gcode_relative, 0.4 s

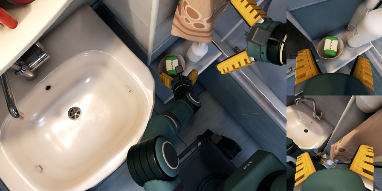R 508 -203 642, 73 25 -64, 60 -69 41, 87. L 533 -194 104, 52 -40 -75, -61 -80 0, 83. Camera 491 31 1171, 7 -7 -100, -67 -74 0

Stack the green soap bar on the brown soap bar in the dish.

T2 G91 G1 X-36.9 Y9.5 Z44.3
